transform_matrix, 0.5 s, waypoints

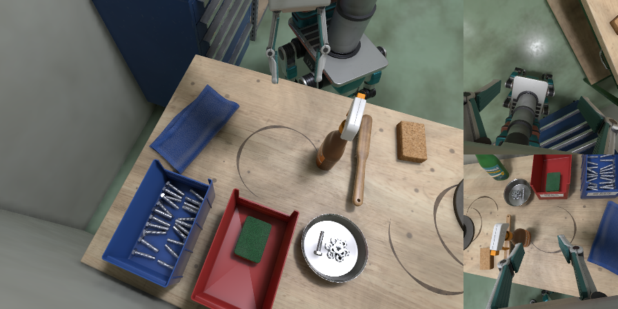R 495 -630 272, 46 -11 -88, -47 -87 -14, 70. L 416 -39 251, 0 0 -100, 0 -100 0, 144. Camera 782 -880 709, -37 13 -92, 40 91 -3
right matrix: 0.754 -0.472 0.456 0.495 -0.481 -0.870 -0.105 -0.630 0.447 -0.140 -0.884 0.272; gripper: 0.070
left matrix: 1.000 0.001 0.000 0.416 0.001 -1.000 0.000 -0.039 0.000 0.000 -1.000 0.251; gripper: 0.144

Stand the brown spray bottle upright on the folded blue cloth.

right matrix: 0.673 -0.706 0.222 0.559 -0.687 -0.707 -0.165 -0.560 0.273 -0.041 -0.961 0.282
left matrix: 1.000 0.002 -0.001 0.417 0.002 -1.000 -0.001 -0.039 -0.001 0.001 -1.000 0.251
